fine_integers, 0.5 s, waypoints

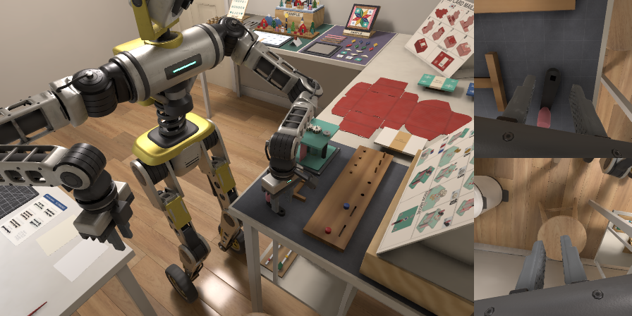R 301 -358 194, 0 0 -100, -50 87 0, 20. L 413 38 49, 0 0 -100, -12 -99 0, 43. Base. Camera 763 -420 715, -57 50 -65, 71 70 -8
30076,-35801,19423,-8082,30345,29,1988,41343,3829,4880,-31347,1823,-15,4266,0,0,0

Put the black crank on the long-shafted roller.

30092,-35792,19421,-8081,30346,27,1988,41373,3862,1878,-31362,1811,-32,3766,3,-6,1
